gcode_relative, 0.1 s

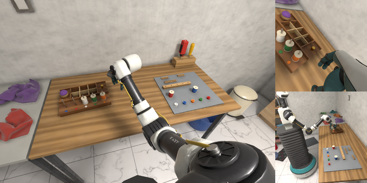R 598 -317 939, 1 2 -100, 100 3 1, 51, tips 15 14 124, 24 80 126, 6 80 125, -10 41 65, -22 40 59. Base. Head -37 43. Camera 76 -54 1452, 56 -44 -70, -60 -80 2

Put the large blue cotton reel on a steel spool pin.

G91 G1 X-11.4 Y-21.2 Z-2.8 A0.1 B0.0 C-3.4 S51.2
M100 (ring) 0.0 -0.9 0.3
